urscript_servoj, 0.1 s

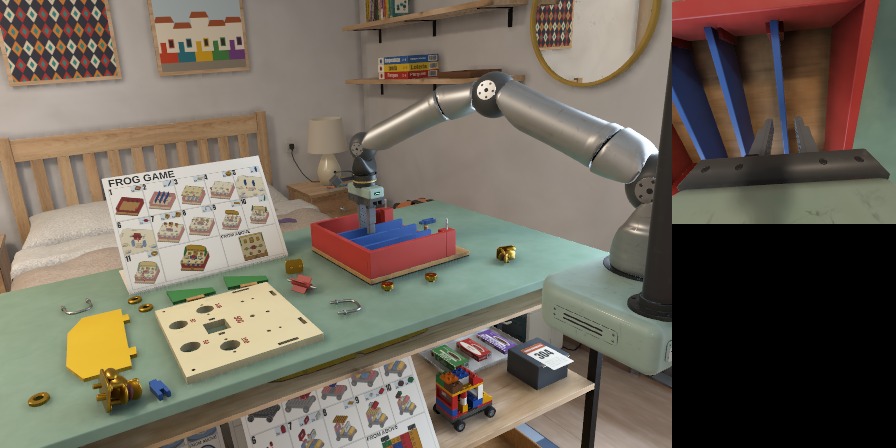R joints -13 60 21 59 -20 64 -60, 670 259 67, 1 0 -100, 100 4 1, 30. Torso joints 502. Base. Camera -511 940 502, 86 -42 -29, -46 -88 -7
servoj([-0.2191, 1.0416, 0.3649, 1.0308, -0.3570, 1.1196, -1.0436])
rq_move(185)
set_torso([0.502])
set_base([0.000, 0.000, 0.0000])

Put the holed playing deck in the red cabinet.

servoj([-0.2161, 1.0198, 0.3693, 1.0250, -0.3515, 1.1467, -1.0486])
